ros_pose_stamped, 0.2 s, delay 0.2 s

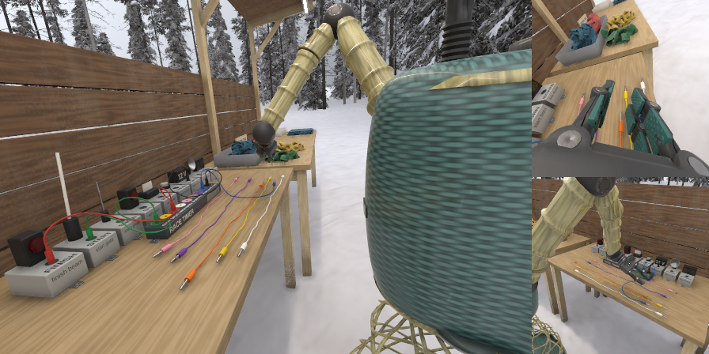R 573 -539 156, 21 -83 -51, -85 10 -51, 31. Base. Camera 251 591 368, 28 -92 -26, -96 -26 -9
pose: {position: {x: 0.5727, y: -0.5388, z: 0.1559}, orientation: {x: 0.483, y: -0.723, z: 0.466, w: 0.166}}
gripper: {position: 0.0306}
base: {forward: 0.0000, left: 0.0000, turn_left: 0.000}

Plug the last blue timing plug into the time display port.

pose: {position: {x: 0.5586, y: -0.5560, z: 0.1268}, orientation: {x: 0.574, y: -0.645, z: 0.437, w: 0.252}}
